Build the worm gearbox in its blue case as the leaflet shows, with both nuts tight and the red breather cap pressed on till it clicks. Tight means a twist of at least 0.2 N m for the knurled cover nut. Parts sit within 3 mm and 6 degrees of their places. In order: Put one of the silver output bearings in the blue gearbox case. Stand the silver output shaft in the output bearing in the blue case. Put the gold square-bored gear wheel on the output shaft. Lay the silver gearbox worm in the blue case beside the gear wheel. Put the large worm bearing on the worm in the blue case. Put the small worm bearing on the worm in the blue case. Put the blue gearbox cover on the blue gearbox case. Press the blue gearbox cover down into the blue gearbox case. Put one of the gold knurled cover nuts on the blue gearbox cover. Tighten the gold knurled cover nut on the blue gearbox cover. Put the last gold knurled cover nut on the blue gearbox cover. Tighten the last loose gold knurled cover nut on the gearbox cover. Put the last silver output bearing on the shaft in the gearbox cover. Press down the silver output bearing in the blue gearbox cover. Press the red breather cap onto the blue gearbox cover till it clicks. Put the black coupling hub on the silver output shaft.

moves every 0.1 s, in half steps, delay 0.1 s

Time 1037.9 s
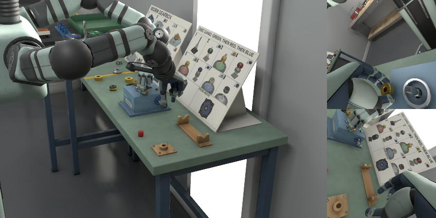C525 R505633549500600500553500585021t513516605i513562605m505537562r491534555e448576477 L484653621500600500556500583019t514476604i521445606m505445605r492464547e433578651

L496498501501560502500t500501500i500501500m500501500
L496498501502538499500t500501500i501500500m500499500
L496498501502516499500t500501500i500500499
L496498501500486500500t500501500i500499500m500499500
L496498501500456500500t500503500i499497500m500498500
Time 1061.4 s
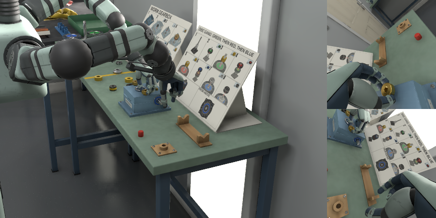C525 R505633549500600500553500585021t513516605i513562605m505537562r491534555e448576477 L483653621500600500425500566018t513477604i520445605m505447604r492464547e417565672

L496498501498536501500
L496498501498536501500
L496498501500538500500
L496498500500538500500
L496496500500536500500t500481494i498511497m500508497
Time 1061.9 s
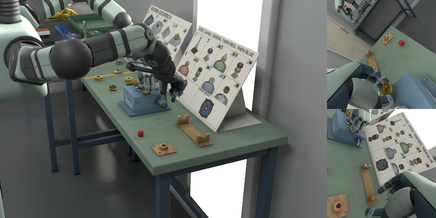C525 R505633549500600500553500585021t513516605i513562605m505537562r491534555e448576477 L484654621500600500452500587018t514476604i520445605m505447605r492464547e419568671

L496496500500536500500t500479492i498512496
L496498500500538500500t500476491i498514496m500510496
L494498500500538500500t500477491
L494498500500538500500
L494498502500538500500
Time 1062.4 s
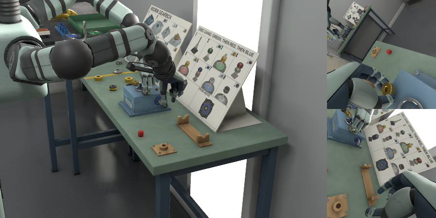C525 R505633549500600500553500585021t513516605i513562605m505537562r491534555e448576477 L484653621500600500484500599018t515476604i520444605m505447605r492464547e423570667

L494498502500534500500
L494498500500522500500
L496498501500498500500t497478492i498515495
hold
Lt495478492
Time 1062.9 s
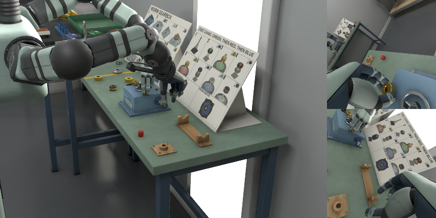C525 R504633549500600500553500585021t513516605i513562605m505537562r491534555e448576477 L484653621500600499497501600017t516475604i520444605m504447605r492464547e425571665

hold
hold
L494498502502488499500t497480493i498513496m500508497
L492498501502478499500t498491497i499506498m500504498
L492498501500474500500t501500500i500499500m500501500
L494498502500474500500t501501500m500499500
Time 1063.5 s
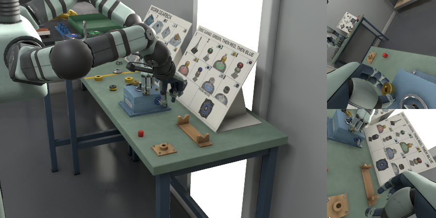C525 R505633549500600500553500585021t513516605i513562605m505537562r491534555e448576477 L484653621500600500486500599019t514476604i520444605m504446605r492464547e423569667

L494498502500482500500i500499500
L494498500500490500500t501500500i500499500m500500499
Lt501501500i500498500m500499499
Lt501506500i500495500m500495499r500501501
Lt499507500m501493500r500501504
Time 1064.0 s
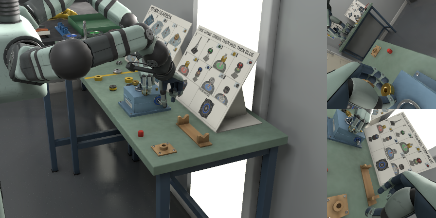C525 R504633549500600500553500585021t513516605i513562605m505537562r491534555e448576477 L483653621500600500474500597024t515479604i520441606m504443605r492464547e422568668

Lt498505500i500498500r500502506
Lt498501500m501498501r500501506
hold
L498500501500492500500t499500500r500500503
L498500501500458500500
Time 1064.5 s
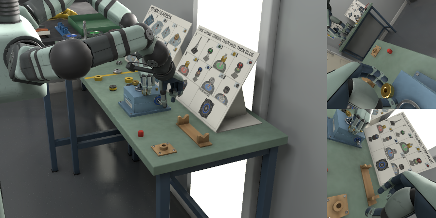C525 R505633549500600500553500585021t513516605i513562605m505537562r491534555e448576477 L483653621500600500474500596033t513483604i520438606m505438606r492466554e422568668

L496498501500420500500
L496498501500400500500
L496498501500398500500i499500500e490482497
L498498501500398500500
L500498500500396500500
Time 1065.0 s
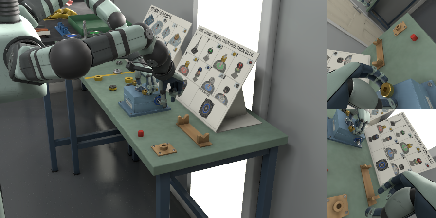C525 R504633549500600500553500585021t513516605i513562605m505537562r491534555e448576477 L483653621499600500413499550033t513483604i520438606m505438606r492466555e418563669

L499498498500396500500
L497500499502404499500
L498498501501440497500
L498498501501478497500
L497500503500496500500
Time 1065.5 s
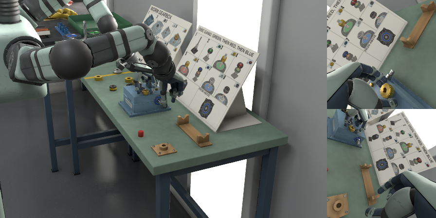C525 R505633548500600500553500585021t513516605i513562605m505537562r491534555e448576477 L483653620500600500403500478033t513483604i520438606m505438606r492466555e424559652

L497500503
Lt500498500i500502500m500502500
Lt500496499i500503499m500503499
Lt500499500i500502500m500502500
L498498501t500497500i500504500m500504500
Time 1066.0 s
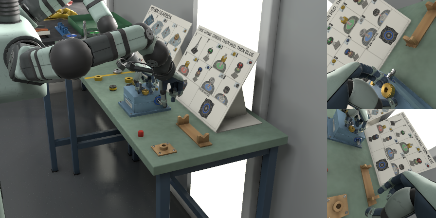C525 R505633549500600500553500585021t513516605i513562605m505537562r491534555e448576477 L483653621500600500403500477028t513481604i519440605m505440605r492466555e424559652

Lt500494500i500507500m500505500
Lt500491500i500505500m500505500
Lt500501500i500505500m500505500
Lt500498500i500502500m500501500
Lt501486496i499508498m500506497r500500499
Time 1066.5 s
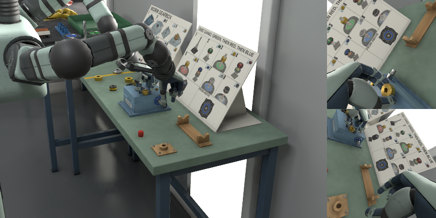C525 R505633549500600500553500585021t513516605i513562605m505537562r491534555e448576477 L483653621500600500403500477021t513479605i520445606m505446606r492466555e424559652

Lt502473490i498513495m499511494r500500497
Lt504467485i498516493m499514493
hold
Lt504468486i497517494m500514494r500500498
Li497517494r500500498
Lr500500498
hold
L498498501500508500500r500500498
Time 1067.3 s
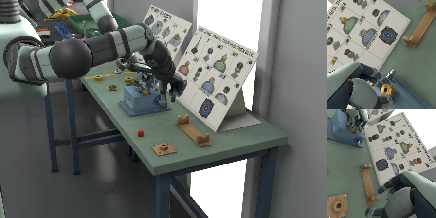C525 R504633549500600500553500585021t513516605i513562605m505537562r491534555e448576477 L483653621500600500403500477017t512476604i521446605m505447605r492466551e424559652

L498498501500518500500
L498498501500524500500
L497498499500524500500t504469486i497516494r500499498
L497498499498524501500
L497498497498524501500e495510530
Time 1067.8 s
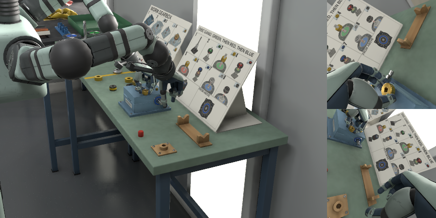C525 R504633549500600500553500585021t513516605i513562605m505537562r491534555e448576477 L483653621500600501400500494017t516477604i521446605m505448605r492466548e422559658

L497498497499524498500t500470487m500512495r500499499
L498498494499524498500
L496498495500524500500t497470487m500511495r499499500
L496498495498524501500
L496498495498518501500t495471488m500510495
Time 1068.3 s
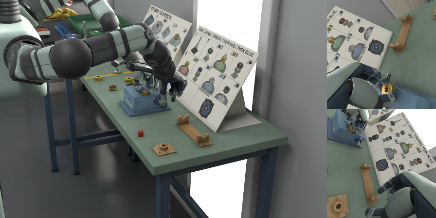C525 R505633549500600500553500585021t513516605i513562605m505537562r491534555e448576477 L483653621500600501401500515017t518476604i520446605m504449605r491464547e420561664

L496498495500512500500
L496498495500510500500t494472488
L496498495498510501500i497516494
L496498495498510501500m501509495
L496498495498508501500
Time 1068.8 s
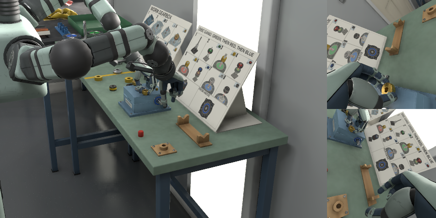C525 R505633549500600500553500585021t513516605i513562605m505537562r491534555e448576477 L483653621500600500403500525016t518476604i519446605m504449605r491464547e419561666

L496498495500508500500t493471487m501510495
L496498495500510500500
L496498495498510501500t492470486i499518493
L496498495498510501500
L496498495498510501500
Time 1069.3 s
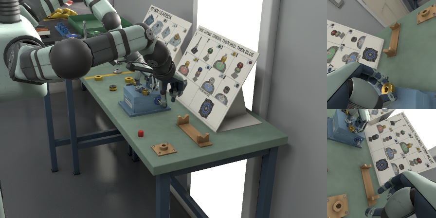C525 R505633549500600500553500585021t513516605i513562605m505537562r491534555e448576477 L483653621500600500405500532017t518476604i520446605m504449605r491464547e418562667

L496498495500510500500
L496498495500516500500t491471487i496516494
L497498499500498500500
hold
hold
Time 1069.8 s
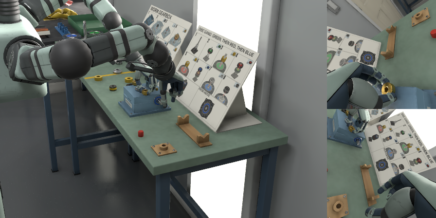C525 R504633549500600500553500585021t513516605i513562605m505537562r491534555e448576477 L483653621500600501406500534017t516476604i520446605m504448605r491464547e418562667

L498498501
hold
L498498501498498501500t494479492i498512496m501508496
L497498499498488501500t498494498i499504499m500502499
L499498498497476499500t500501500i500499500m500499500
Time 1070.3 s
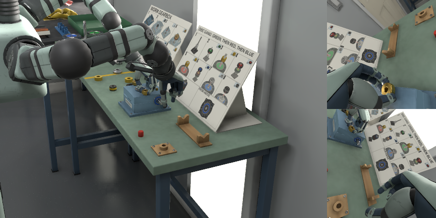C525 R504633549500600500553500585021t513516605i513562605m505537562r491534555e448576477 L483653621500600500405500531017t515477604i520445605m504448605r491464547e419561666

L497498499497468499500
L497498499500466500500t501500500i500499500m500499500
L497498499500474500500i500499500m500499500
L498498501500484500500t501502500i500496500m500497500
L496500501500492500500t500505500i500493500m500492500r500501503
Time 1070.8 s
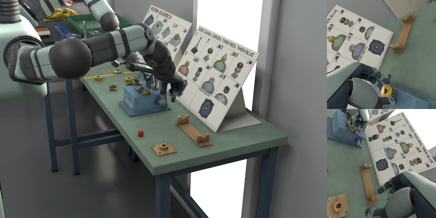C525 R505633549500600500553500585021t513516605i513562605m505537562r491534555e448576477 L484653621500600499400500506023t515480605i520444606m504446605r491464547e421560661

Lt498505500m501493500r500501504
Lt498503500i500497500r501501504
Lt498500500r501501505
hold
Lr500501503
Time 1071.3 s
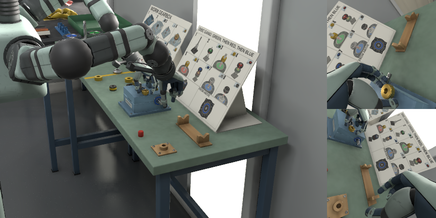C525 R505633549500600500553500585021t513516605i513562605m505537562r491534555e448576477 L483653621500600499400500504034t513484605i520438606m505438605r492466553e421560660

R495500504500498500500t500502500i500499500 L498490501
R484512515500488500500t500501500e507506502 L498460501r500500501
R472524528500478500500e515514505 L494436511500496500500t500501500i500499500m500498500
R461534539500472500500 L485446544500486500500t500505500i500495500m500495500
R457540543500466500500 L477470578500478500500t500508500i500492500m500491500
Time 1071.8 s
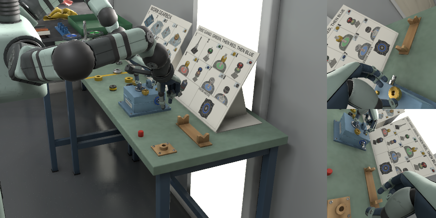C525 R501637553500600500543500590019t513517605i513561605m505537562r491534555e450578478 L483644622500600499400500502034t513484605i520437606m505437605r492466555e415554662

R456542547500464500500 L473488601500472500500t500511500i500490500m500490500
R458544546500464500500 L471496608500468500500t500512500i500489500m500489500e462502551
R458544546502464499500 L471500608500468500500t500511500i500489500m500490500
R457542545502464499500 L471500606500468500500m500493500
R457540543500466500500 L471500606500468500500
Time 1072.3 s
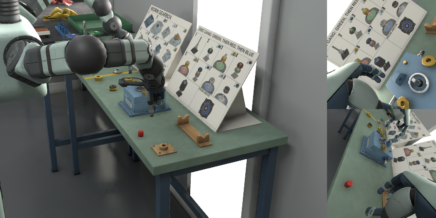C525 R490649565500600500511500599019t513517605i513561605m505537562r491534555e458575486 L476642650500600499403500474066t513500605i520421606m505422605r492466555e404553675

R458540540501468502500 L471506606500468500500
R464534535503472501500 L471512606500468500500
R476524527502478499500 L471514606500468500500
R486512514 L470516604500468500500e473522534
L472516603502468499500e476526533
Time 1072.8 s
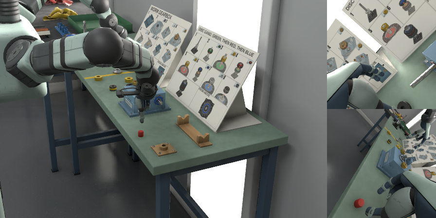C525 R482658575500600500486500599019t513517605i513561605m505537562r491534555e464574494 L469645678501600499415500447070t513502605i520419606m505420605r492466555e394557685

R497498497500500500500 L472516603503468501500
L471516606501468502500
L472516603500468500500
L472516603500468500500
L472516603502468499500
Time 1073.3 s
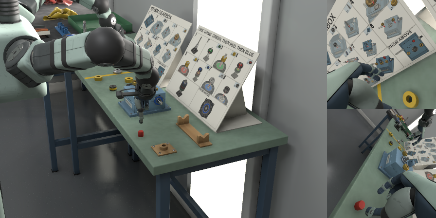C525 R481658575500600500485500599019t513517605i513561605m505537562r491534555e464574494 L461650707500600499435500424070t513502605i520419606m505420605r492466555e388562692

L472518603502468499500
L472516603500470500500
L472516603500470500500e506534515
L472516603502468499500e514538514
L471516602502468499500
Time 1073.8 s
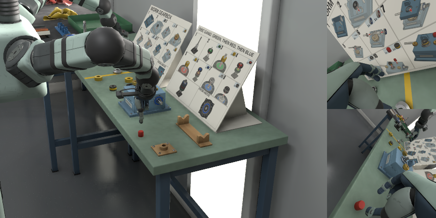C525 R481658575500600500485500599019t513517605i513561605m505537562r491534555e464574494 L454655735500600499460499408070t513502605i520419606m505420605r492466555e389570696

L473516601502468499500
R497500499 L474514594500472500500
L479510577500476500500
L483506556502482499500
L489502528
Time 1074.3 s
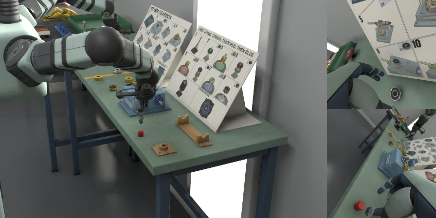C525 R481658575500600500485500599019t513517605i513561605m505537562r491534555e464574494 L448659760500600499486499401070t513502605i520419606m505420605r492466555e396580697

L496498506
hold
hold
hold
hold
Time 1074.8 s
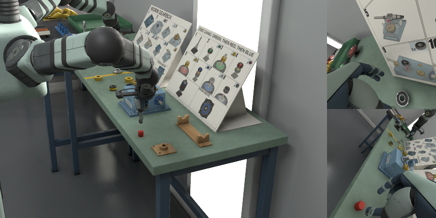C525 R481658575500600500485500599019t513517605i513561605m505537562r491534555e464574494 L447659763500600500488500401070t513502605i520419606m505420605r492466555e396581697

hold
R499498498 L500498496
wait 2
R499500498
hold
Li499500500m500501500
Lt500502500i498497500m499514497
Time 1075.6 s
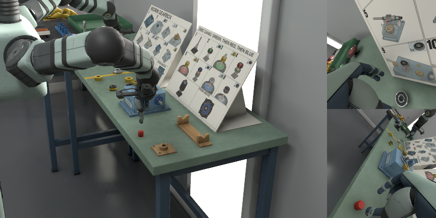C525 R482658575500600500485500599019t513517605i513561605m505537562r491534555e464574494 L447659762500600500488500401070t513502605i520419606m505420605r492466555e397581696

Lt500506499i495494499m499531485
Lt500507499i494493499m500539467
Lt500506499m501528465
Li497498499
hold
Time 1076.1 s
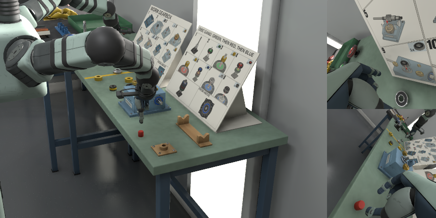C525 R482658575500600500485500599019t513517605i513561605m505537562r491534555e464574494 L447659762500600500488500401059t513510603i514413605m505463568r492466555e396581696

Lt500501500m500501495
Li500501500m500500496
L497502499t500497501i500504501
L497506497t500493501i500507500
L497510497t500490501i500507500
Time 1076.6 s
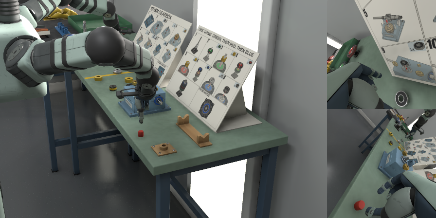C525 R482658575500600500485500599019t513517605i513561605m505537562r491534555e464574494 L447660762500600500488500401054t513507604i513419606m505463563r492466555e397581697

L495510498t500489500i500508499
L495508498t500489500i500509500
L495510498t500489500i500504500
L497510497t500495500i500504500
L497510497500498500500t500496500i500504500
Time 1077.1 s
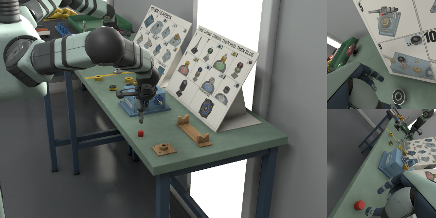C525 R482658575500600500485500599019t513517605i513561605m505537562r491534555e464574494 L447663762500600500488500401033t513492605i513429606m505463563r492466555e396582697

L497510497t500501500i499500500
L497510497t500496500i500504500m500500499
L497510497t500499500i500501500m500500499
L495510498t500498500i500502500m501500500
L495510498m500500501
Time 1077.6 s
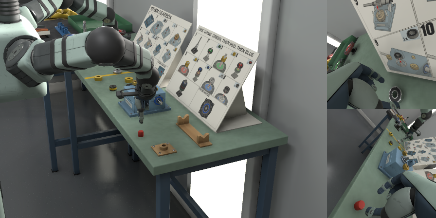C525 R482658575500600500485500599019t513517605i513561605m505537562r491534555e464574494 L446667762500600500489500401029t513489605i513433606m505463562r492466555e397584697

L497514497
L497520497
L497526499
L499522498
L499510498
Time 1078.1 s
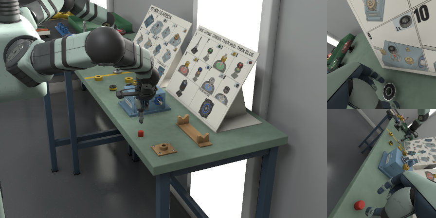C525 R482658575500600500485500599019t513517605i513561605m505537562r491534555e464574494 L446673762500600500489500401028t513489605i513433606m505463563r492466555e398588697

hold
Li500501500
Lt500496500i500504500
Lt500493500i500508500
Lt500490500i500510500
Lt500490500i500506500
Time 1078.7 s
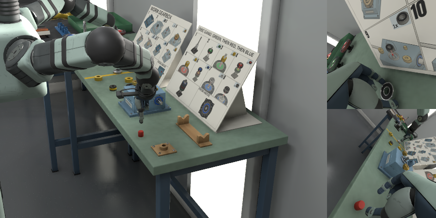C525 R482658575500600500485500599019t513517605i513561605m505537562r491534555e464574494 L446673762500600500489500401019t513483605i513440606m505463563r492466555e398588697

Lt500499500
Lt500497499i501507498m500500499
Lt501492498i502513497m500500497r500500498
Lt501486496i502516495
Lt501485496i502514496m500500497r500500497
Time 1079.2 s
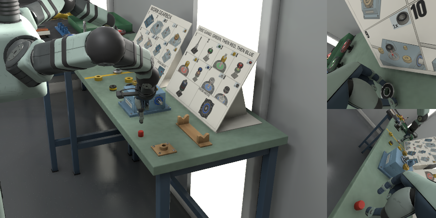C525 R482658575500600500485500599019t513517605i513561605m505537562r491534555e464574494 L446673762500600500489500401016t513482605i513443605m505463560r492466554e398588697

Lt501484496i501514496m500500497
Lr500500498
Li502514496m500500497r500500498
hold
L497476497m500500497r500500498
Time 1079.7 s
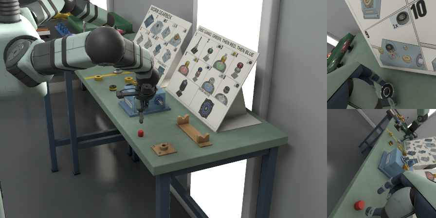C525 R482658575500600500485500599019t513517605i513561605m505537562r491534555e464574494 L446673762500600500489500401016t513482604i513443605m505463556r492466551e398588697

L499442496
L503430475500506500500m500500498r500500498
L512438442500514500500
L518454414500518500500
L521468400500522500500m500499499r500499499
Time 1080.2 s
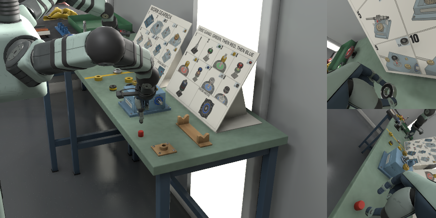C525 R481658575500600500485500599019t513517605i513561605m505537562r491534555e464574494 L449659751501600500480500402016t513482604i513443605m505463554r492466549e392575697

L524478396500524500500e484468493
L526480395500524500500e493474492
L526480395498524501500e501474487
L525480394498524501500r500499499e509474484
L523480394500524500500
